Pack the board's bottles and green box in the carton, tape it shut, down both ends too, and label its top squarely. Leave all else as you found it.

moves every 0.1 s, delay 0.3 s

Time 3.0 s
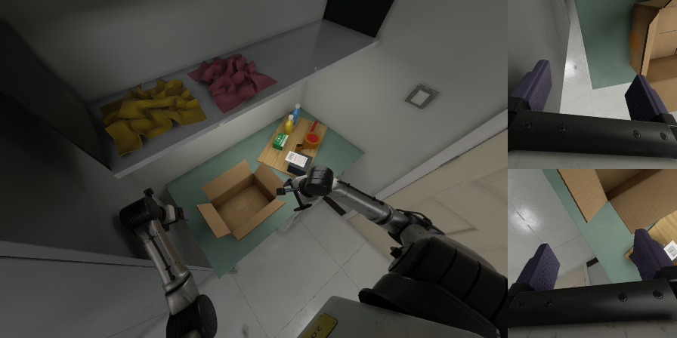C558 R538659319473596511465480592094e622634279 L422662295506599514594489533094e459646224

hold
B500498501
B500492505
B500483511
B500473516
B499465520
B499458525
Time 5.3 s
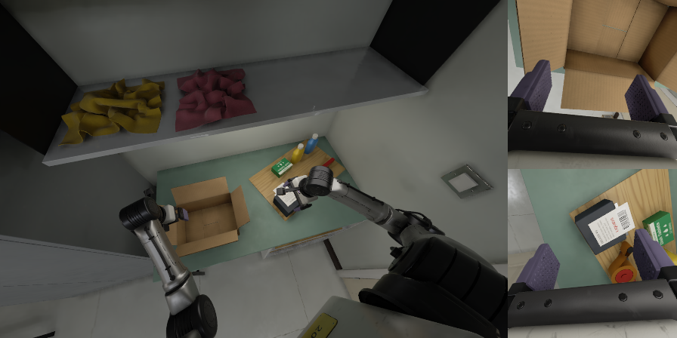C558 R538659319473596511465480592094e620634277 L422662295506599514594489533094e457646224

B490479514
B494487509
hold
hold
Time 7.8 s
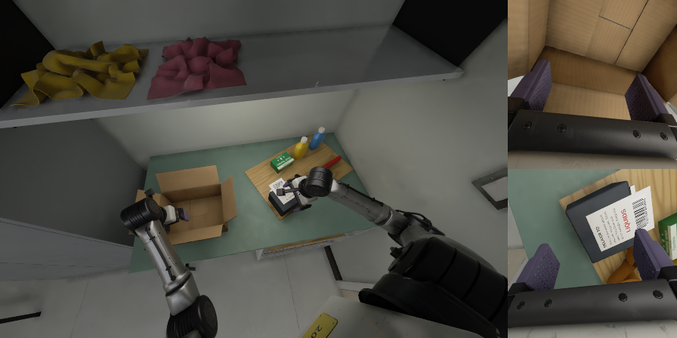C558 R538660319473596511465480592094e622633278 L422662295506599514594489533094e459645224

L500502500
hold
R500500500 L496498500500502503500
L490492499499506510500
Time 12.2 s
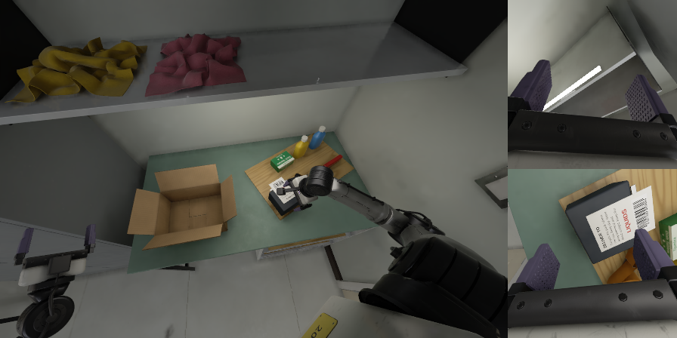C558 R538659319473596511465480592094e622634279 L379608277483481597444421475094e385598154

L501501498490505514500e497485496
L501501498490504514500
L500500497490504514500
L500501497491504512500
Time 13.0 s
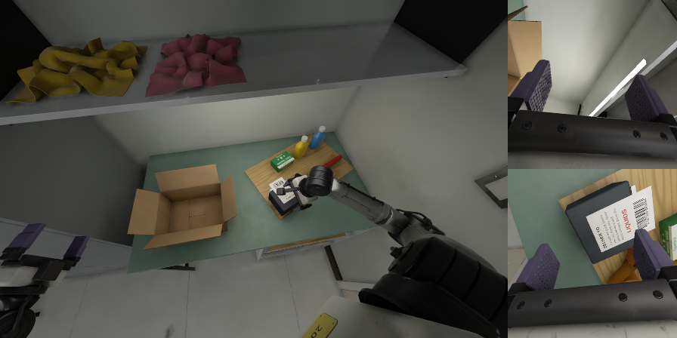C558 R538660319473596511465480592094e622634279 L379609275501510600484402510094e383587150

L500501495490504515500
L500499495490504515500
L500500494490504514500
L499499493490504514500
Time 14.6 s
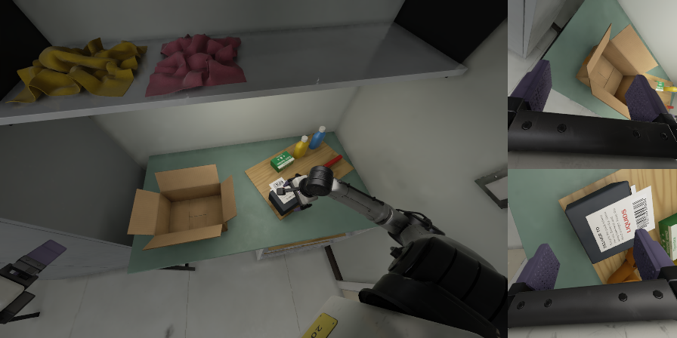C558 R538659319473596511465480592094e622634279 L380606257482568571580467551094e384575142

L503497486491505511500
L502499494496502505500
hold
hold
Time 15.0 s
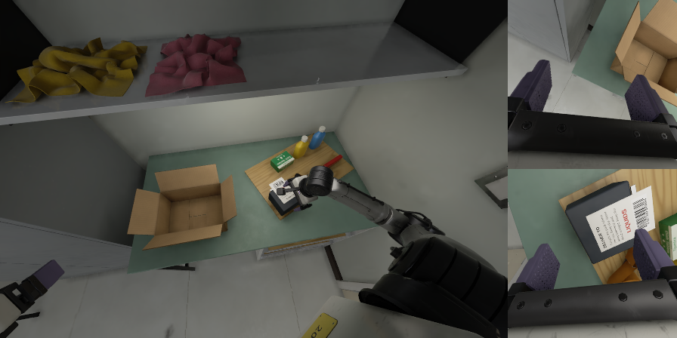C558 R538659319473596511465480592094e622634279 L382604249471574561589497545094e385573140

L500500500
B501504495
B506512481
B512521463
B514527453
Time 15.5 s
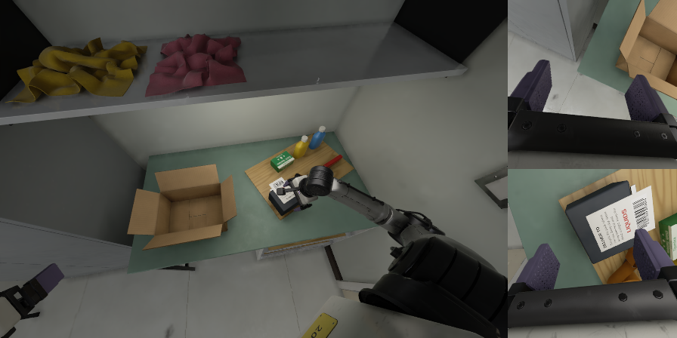C558 R538659319473596511465480592094e622634278 L382604248470574560590500544094e384573139

B513527455
B509520468
hold
hold
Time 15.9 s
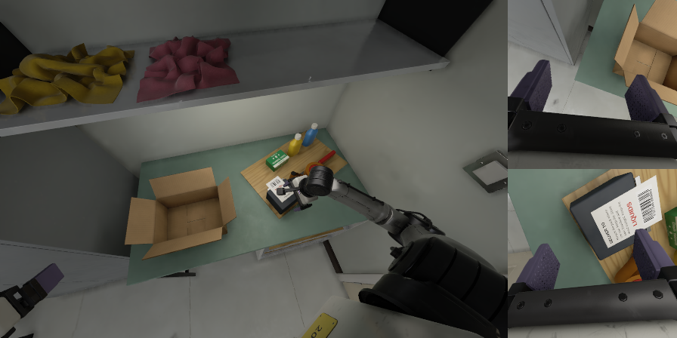C558 R538659319473596511465480592094e622634277 L382604248470574560590500544094e383573141

hold
hold
hold
hold
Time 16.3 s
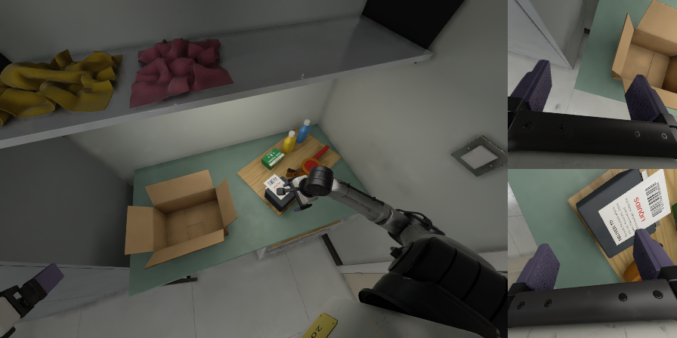C558 R538659319473596511465480592094e622634279 L382604248470574560590500545094e385573139

hold
R504502507503495496500
R507504515507489491500
R511505524510482485500
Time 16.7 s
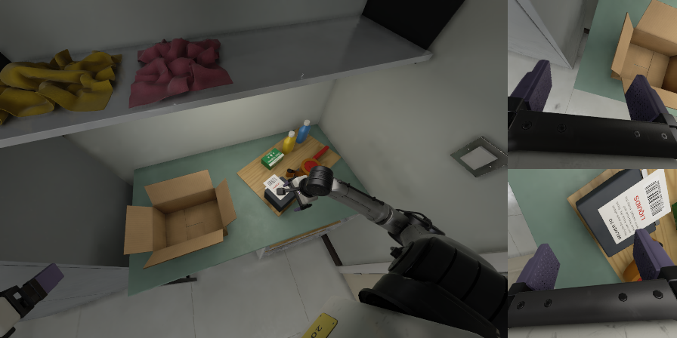C558 R538659319473596511465480592094e622634279 L382604248470574560590500545094e385573139

R513505528512477481500
R513504528512474479500
R512502526510474479500
R510500524509474480500
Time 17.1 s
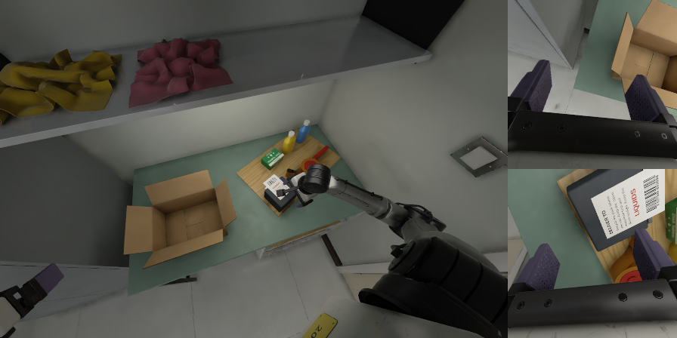C558 R541661324483597516449477583094e623630285 L382604248470574560590500545094e385573139

R509499523508473479500
R507498522507473479500
R506497521506474479500
R505497520505474479500
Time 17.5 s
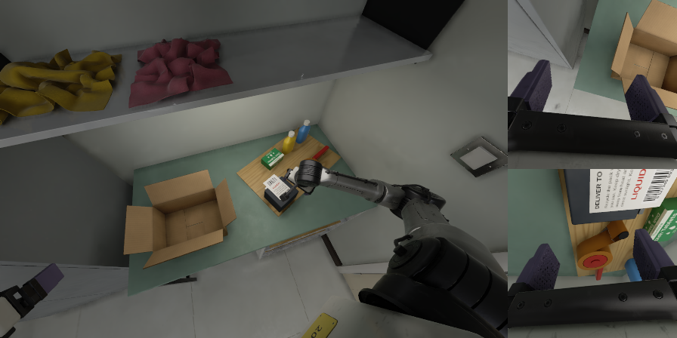C558 R546662336504596529417487554094e622621298 L382604248470574560590500545094e385573139

R505497520505474479500
R504496520505474478500
R504496519505474478500
R503497518505474478500
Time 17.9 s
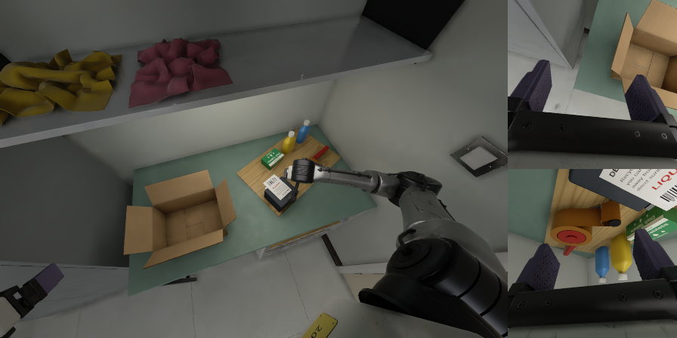C558 R548661345519589542402513517094e619616306 L382604248470574560590500545094e385573139

R504497518504475478500
R503497518504475477500
R503497518505475477500
R503497517505475477500
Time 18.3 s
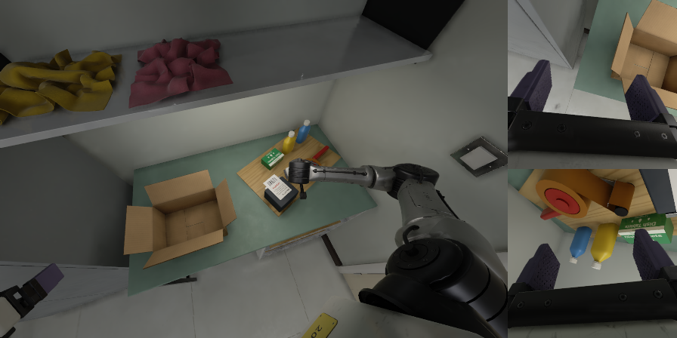C558 R550660353527577557412544482094e617612311 L382604248470574560590500545094e385573139

R504498517505475476500
R504499518506476476500
R503499517506476476500
R503499517506476476500
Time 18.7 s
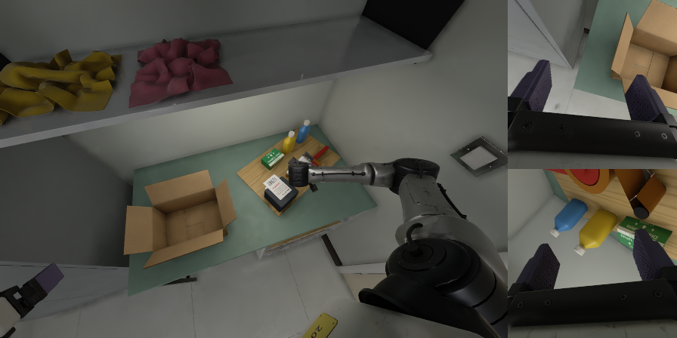C558 R552658361527563572443571459094e617608313 L382604248470574560590500545094e385573139

R503500517506477476500
R504500517507477477500
R503501516508477477500
R503501516508476476500
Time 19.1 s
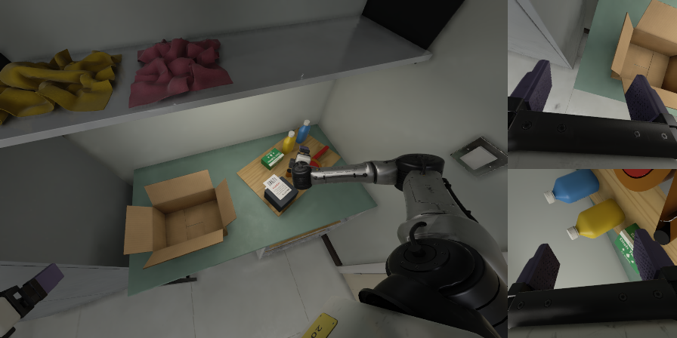C558 R553658368519548586489588453094e618604314 L382604248470574560590500545094e385573139

R501502515509476476500
R501503515509476477500
R500504514509477477500
R500505514509477477500
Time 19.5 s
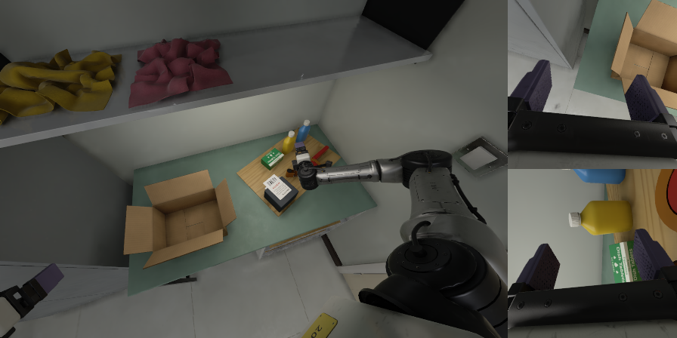C558 R554658376499533595540587470094e621599314 L382604248470574560590500545094e385573139

R500506514509477477500
R499508513509477477500
R499510513509477477500
R500512514509477476500e497497504
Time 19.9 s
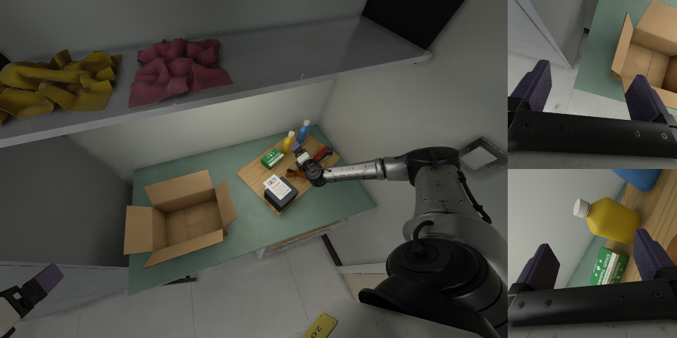C558 R554660382479524595570572497094e623597314 L382604248470574560590500545094e385573139

R501513515509478476500
R502514517509480475500
R503517517508481475500
R504514516506485479500
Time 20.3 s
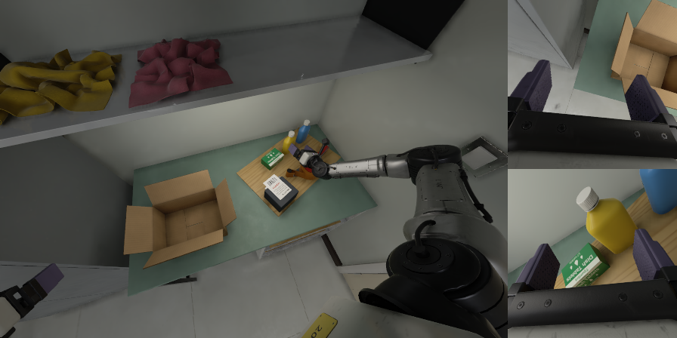C558 R554664388456524587585542532094e622596315 L382604248470574560590500545094e385573139

R505509513504491485500
R503505507502495492500
hold
hold
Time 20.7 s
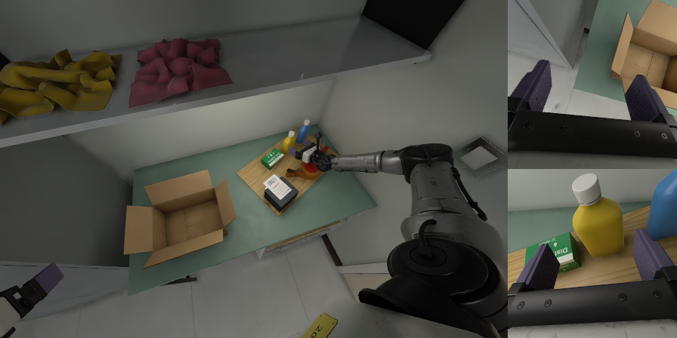C558 R555671395443532576581507558094e619597317 L382604248470574560590500545094e385573139

hold
R495502505
R490506511
R486508516
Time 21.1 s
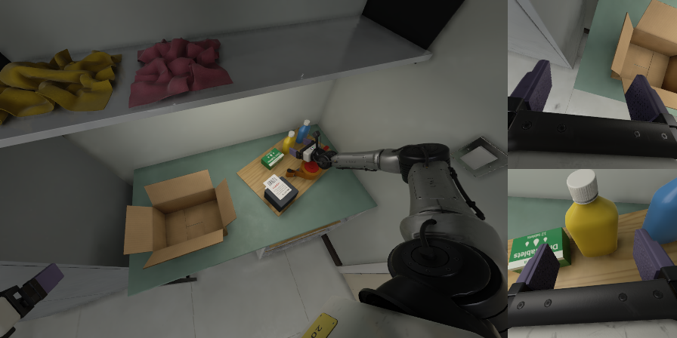C558 R556672397442534574579500562094e619598317 L382604248470574560590500545094e385573139

R485508518
R486509519
R487508518
R488507515
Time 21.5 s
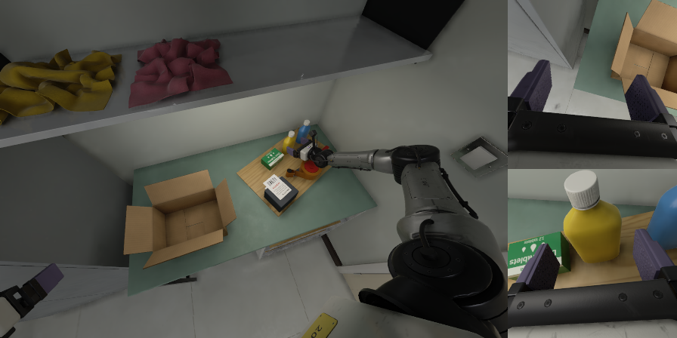C558 R553674400442534574579501562094e614601319 L382604248470574560590500545094e385573139

R491505512
R495503507
hold
hold
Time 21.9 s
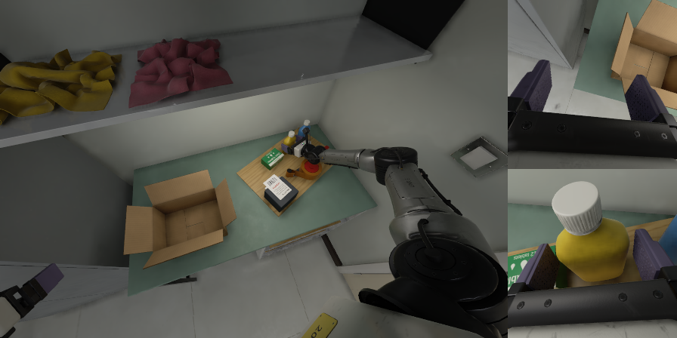C558 R547677408442534574579501562094e605607322 L382604248470574560590500545094e385573139

R501500500500500500466
R500500500
hold
hold
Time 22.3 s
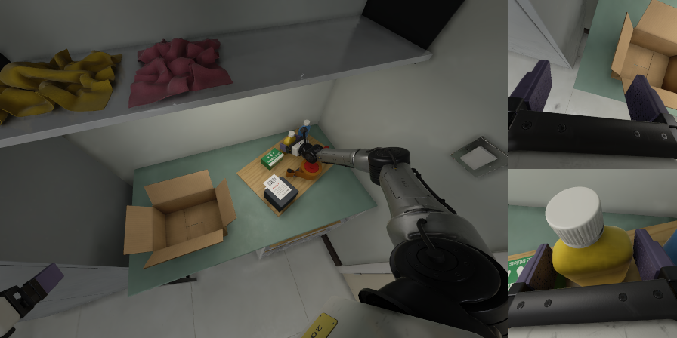C558 R546678410442534574579500561094e603608323 L382604248470574560590500545094e385573139

hold
hold
hold
hold
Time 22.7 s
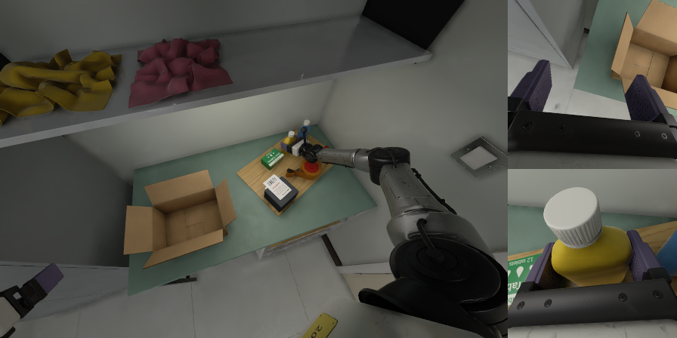C558 R546678410442534574579500562075e603608323 L382604248470574560590500545094e385573139

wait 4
R500499500
R501492499
R502483498
R503472498
R503466497
R502469497501500500500
